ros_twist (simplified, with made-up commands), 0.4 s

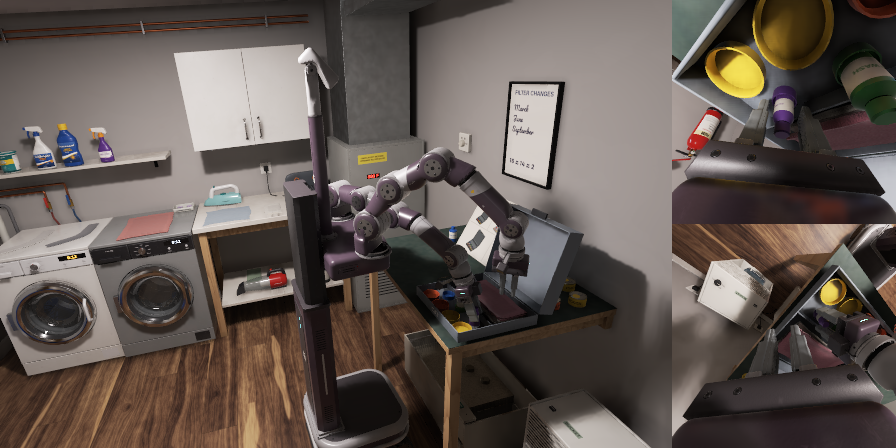R 366 -517 1062, 6 7 -100, -71 70 1, 20. L 348 -397 903, 23 -26 -94, 75 66 0, 42. Base. Camera -395 -1356 1724, 25 90 -37, 95 -30 -8

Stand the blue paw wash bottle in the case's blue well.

right_twist: {linear: {x: 0.000, y: 0.000, z: 0.000}, angular: {x: 0.00, y: 0.00, z: 0.00}}
right_gripper: {position: 0.020}
left_twist: {linear: {x: 0.006, y: 0.019, z: 0.094}, angular: {x: 0.02, y: 0.01, z: 0.05}}
left_gripper: {position: 0.042}
cmd_vel: {linear: {x: 0.000, y: 0.000}, angular: {z: 0.000}}
